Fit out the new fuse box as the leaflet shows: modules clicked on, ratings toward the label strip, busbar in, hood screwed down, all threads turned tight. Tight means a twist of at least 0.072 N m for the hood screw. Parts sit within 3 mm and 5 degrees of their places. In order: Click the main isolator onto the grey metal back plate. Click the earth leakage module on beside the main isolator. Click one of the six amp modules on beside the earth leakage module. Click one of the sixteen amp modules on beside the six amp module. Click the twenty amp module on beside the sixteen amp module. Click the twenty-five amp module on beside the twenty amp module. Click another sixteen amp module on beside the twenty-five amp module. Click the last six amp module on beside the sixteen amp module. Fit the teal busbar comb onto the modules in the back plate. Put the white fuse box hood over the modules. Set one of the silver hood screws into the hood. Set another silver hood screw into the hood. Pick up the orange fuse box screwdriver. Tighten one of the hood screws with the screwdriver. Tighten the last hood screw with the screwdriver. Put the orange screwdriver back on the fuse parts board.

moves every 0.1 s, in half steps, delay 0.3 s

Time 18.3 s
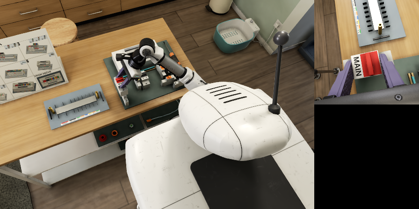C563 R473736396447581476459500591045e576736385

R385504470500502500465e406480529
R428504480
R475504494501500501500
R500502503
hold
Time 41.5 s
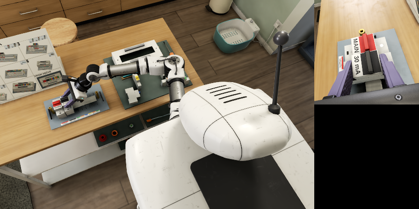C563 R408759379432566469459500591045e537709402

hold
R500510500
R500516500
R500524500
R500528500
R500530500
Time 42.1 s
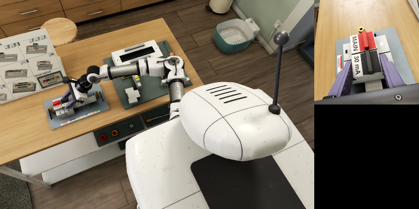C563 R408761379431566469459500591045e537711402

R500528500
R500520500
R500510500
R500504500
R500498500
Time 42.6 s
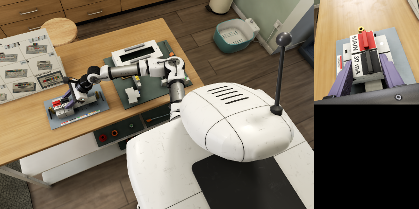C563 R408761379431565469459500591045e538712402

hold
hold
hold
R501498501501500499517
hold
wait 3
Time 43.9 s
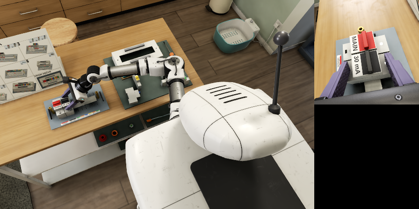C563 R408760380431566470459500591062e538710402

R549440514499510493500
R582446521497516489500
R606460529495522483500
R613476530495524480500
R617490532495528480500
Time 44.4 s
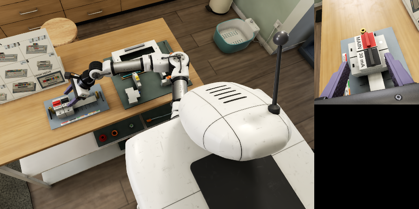C563 R415752381433568472463502593062e542704403

R618498533495532480500
R620500535495534480500
R620500535496536479500
R620502535498540480500
R620502535499542482500
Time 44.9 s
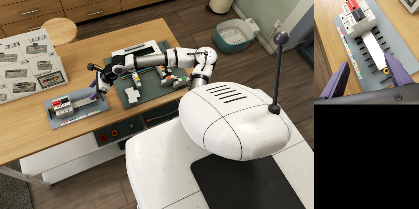C563 R444747389439578485489510599062e567689398

R620500535497544483500
R620500535499544484500
R620500535500546486500e578480431
R620500535503546489500e576492426
R620500535504546490500e576506424
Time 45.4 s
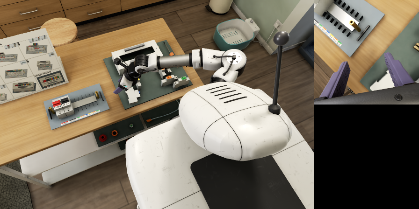C563 R475747398450587503527512596062e588674384

R620498535506544492500e572512419
R618498533506544494500e565508415
R620498535506542497500
R620498535506540497500
R618498533507538499500
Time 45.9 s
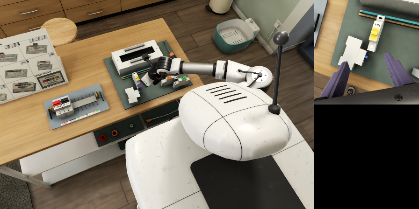C563 R506747406463590524563505577062e608672364

R618498533508534500500
R617500532508530500500
R610504530507526502500
R597508526504520501500
R570514518503514500500
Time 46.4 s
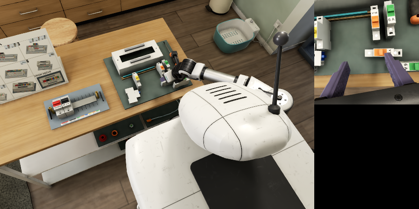C563 R537747415475588540585501552062e620671340

R545516512
R520512506
hold
hold
hold
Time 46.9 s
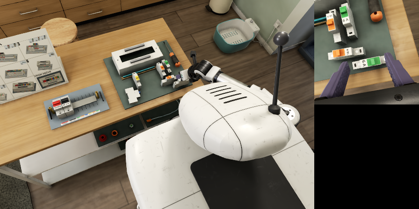C563 R556749420480587546591500540062e624675327

R500516500
R499532499
R499546499501502501500
R499548499
R501542499
R500530500
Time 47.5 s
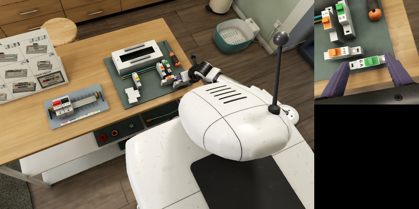C563 R556753420480587546591500540062e625677327

R500516500
hold
hold
hold
R500500500500500500460
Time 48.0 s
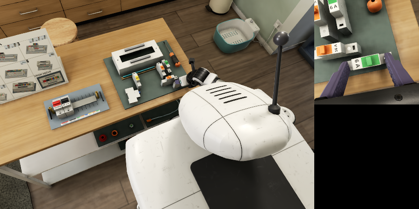C563 R556762420480586546592500540062e626684329

R500500500500500500460
R500500500500500500460
hold
R500500500500500500460
R500500500500498500460
R500500500500500500490
R500500500500500500490
R499488499500500500490
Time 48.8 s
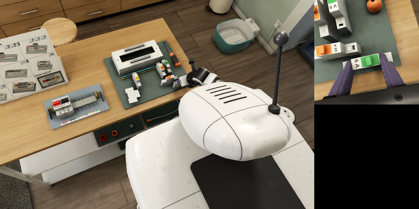C563 R556762420480586546592500540045e626684329

R497464500e494466497
R486434497500496497500e490442496
R470410492499488496500e483430500
R447408485494482494500e480438514
R421422479494476494500e482470534
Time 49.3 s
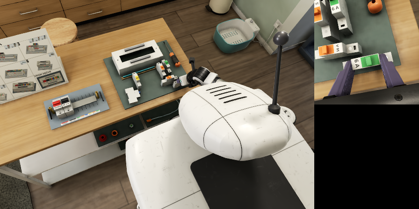C563 R556759420479586546592500540044e625681328

R401446476494472494500e483498558
R392466474493468493500e476496576
R383482471493466493500e464488590
R382494469494462494500e454486594
R383498468493460496500e450492595
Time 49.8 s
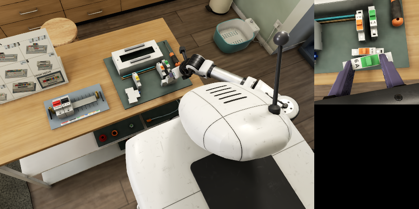C563 R540739415477589539584497555044e621670335

R383500468493458496500
R383500468494458497500
R383500468496456499500
R383500468496456501500
R383500468494456503500
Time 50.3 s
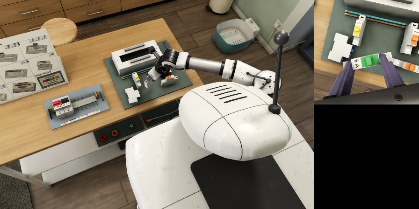C563 R510737408471592525560497580044e609667359

R383500468496456504500
R382498469497456506500
R382498467498456507500
R383498468498458507500
R383500468500460508500
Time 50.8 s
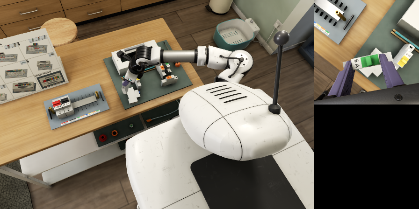C563 R480737400464593508525501597044e589671382

R383500468498462510500
R385502470500464511500
R386508471500466511500
R389522471501470510500
R393540473501474510500
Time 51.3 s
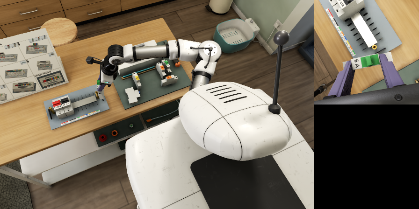C563 R449737391459591492487503599044e564678397

R411558477500480508500
R437572483501486507500
R461572491501492504500
R482558495
R494536500
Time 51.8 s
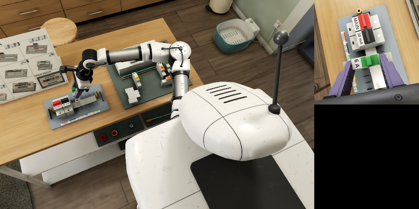C563 R421745384455587480462501593044e538689403

hold
R501502501
hold
hold
hold
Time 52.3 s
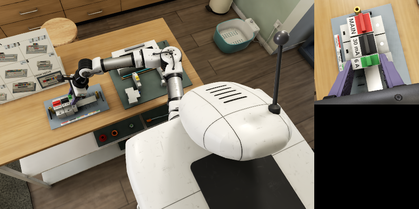C563 R416757383454586479459500591044e532696403

R500504500
R500508500
R500512500
R500512500
R500514500
R500516500
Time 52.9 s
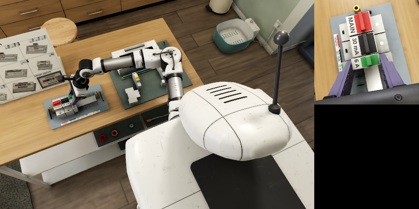C563 R416758383454586479459500591044e532697403

R500512500
hold
hold
R501510501500500500500
R501516501
R500522500
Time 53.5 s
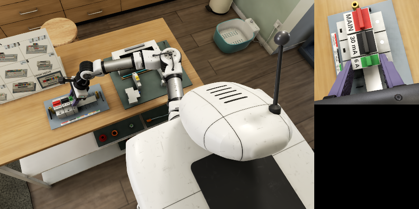C563 R416761383454586479459500591044e532699403

R500528500
R500530500
hold
R500520500
R500510500
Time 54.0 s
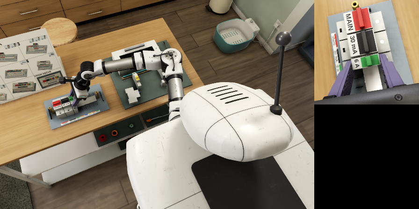C563 R416761383453586479459500591044e533699403

R500504500
R500498500
hold
hold
R500498500500500497518
hold
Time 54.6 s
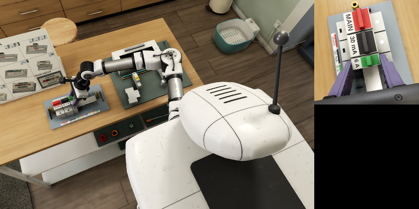C563 R416761383453586479459500591044e533699403

hold
hold
hold
hold
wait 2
R508478503499504499500
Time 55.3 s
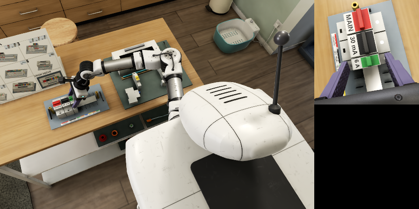C563 R416761383454586479459500591062e532699403

R520454509497510494500
R549442525495526483500
R576448538489544472500
R597464551488562462500
R605480551488572459500
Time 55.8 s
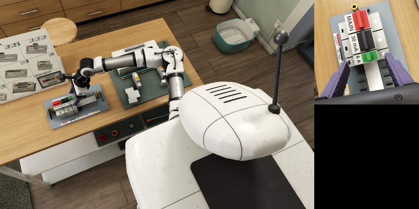C563 R419755384455587480464502593062e534696403

R605492551492580457500
R602496551495582457500
R597500549501582460500e517444483
R595500547505584462500e516466488
R593502544512584463500e517488495
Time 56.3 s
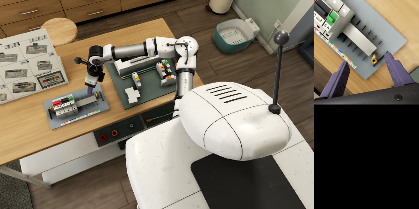C563 R444748396478597492525514596062e545678400

R588500546518584466500e513492496
R585500543523584469500e513500499
R587498544526584472500e514508500
R588498543530582474500e516506499
R590498544536580477500e509488495
